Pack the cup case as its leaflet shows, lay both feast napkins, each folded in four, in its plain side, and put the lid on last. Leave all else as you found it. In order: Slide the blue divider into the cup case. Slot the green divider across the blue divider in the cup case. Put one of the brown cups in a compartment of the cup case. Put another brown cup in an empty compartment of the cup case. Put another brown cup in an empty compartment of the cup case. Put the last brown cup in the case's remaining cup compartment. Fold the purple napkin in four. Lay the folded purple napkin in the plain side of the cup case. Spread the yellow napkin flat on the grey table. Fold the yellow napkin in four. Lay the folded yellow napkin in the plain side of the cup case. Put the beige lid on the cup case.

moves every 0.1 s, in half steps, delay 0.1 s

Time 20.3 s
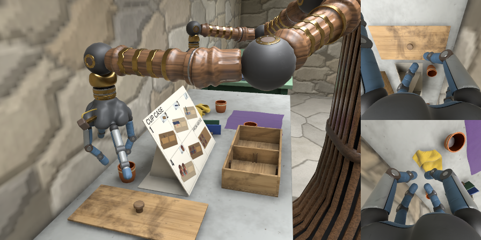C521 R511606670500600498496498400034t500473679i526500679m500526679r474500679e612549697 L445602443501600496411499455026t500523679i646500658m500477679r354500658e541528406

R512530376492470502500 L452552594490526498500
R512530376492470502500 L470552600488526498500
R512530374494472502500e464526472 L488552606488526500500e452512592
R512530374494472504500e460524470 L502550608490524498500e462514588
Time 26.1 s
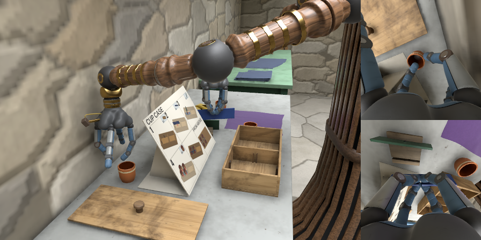C521 R535618578499599485576490436007t500486678i512498677m498513677r487502678e589566676 L436627489502598480400501494026t500523679i646500658m500477679r354500658e519534446

R622488468502464498500t499512493i485507491r518493489
R622488464502462498500
R618486454502460498500
R604484436502456498500t499512493i486508491m505483490r518492489
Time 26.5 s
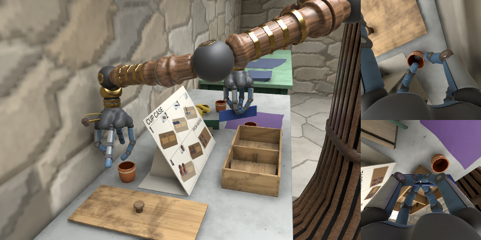C521 R561615571503599487591492459007t500486678i512498677m498513677r487501678e590565677 L436627489502598480400501494026t500523679i646500658m500477679r354500658e519534446

R584486416502454496500
R552488404502458496500
R524486400500462496500e414516394
R504488400498466498500t499512492r518491488e424512392
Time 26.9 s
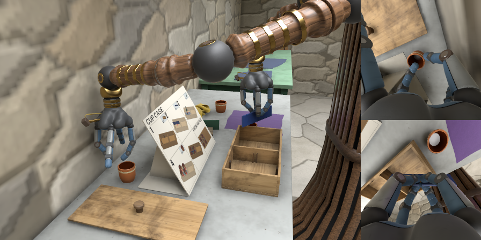C521 R575612555508599490599491486007t500486678i512498677m499513678r487501678e574566663 L436627489502598480400501494026t500523679i646500658m500477679r354500658e519534446

R488490400498470498500
R474490398498472498500
R466488392498472498500t499512493i486509491m506483489r518490488
R464490388496472500500
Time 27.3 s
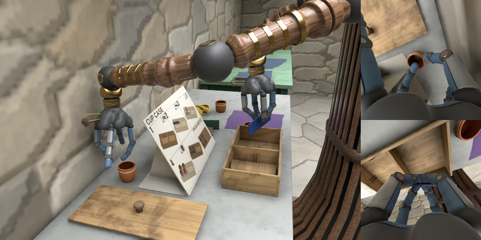C521 R572610530512599493599488513007t500486677i512498677m499513678r487501677e557567638 L436627489502598480400501494026t500523679i646500658m500477679r354500658e519534446

R462490386496472500500
R460488388496470500500
R460490388494470500500
R464498398494474498500t499512493i486510492r518489489
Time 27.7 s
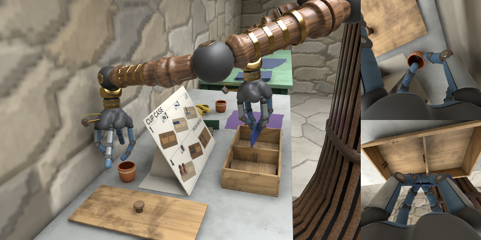C521 R564607504515599495593487535007t500486677i512498677m499513677r487501677e544560612 L436627489502598480400501494026t500523679i646500658m500477679r354500658e519534446

R474522428496482500500
R484546460496490502500t499512493m507483490
R492548486t499513492i486511491r518489488
R496538500t499513492
